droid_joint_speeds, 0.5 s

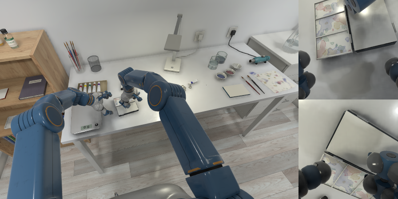R joints -4 81 10 44 142 -55 83, 664 -56 62, 14 0 -99, -54 84 -8, 36, tips 0 -30 108, 15 28 109, -15 28 109. L joints 7 77 -5 51 38 47 -41, 669 75 62, 22 -65 -73, -96 -1 -29, 85, tips 0 54 116, 15 -53 117, -15 -53 117. Torso joints 173. Camera 56 -19 764, 63 -16 -76, -24 -97 0

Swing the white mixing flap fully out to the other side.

[0.18, 0.13, 0.32, -0.20, -0.04, -0.28, 0.54, 0.68, 0.000, 0.000, 0.000, 0.000, 0.000, 0.000, 0.000, 0.000, 0.000, -0.05, 0.01, -0.02, 0.02, -0.01, -0.10, 0.02, 0.26, 0.000, 0.000, 0.000, 0.000, 0.000, 0.000, 0.000, 0.000, 0.000, -0.003]
